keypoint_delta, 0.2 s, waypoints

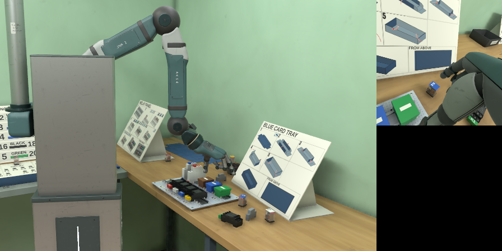R 122 430 1361, 23 92 32, 90 -7 -43, 66, tips 15 -8 124, 16 102 125, 6 44 74. Base. Camera 556, 0 19 98, 100 -2 0

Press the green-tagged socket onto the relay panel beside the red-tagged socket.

R500500500504500498496500502t500500500i500500501m500500500 B500500432
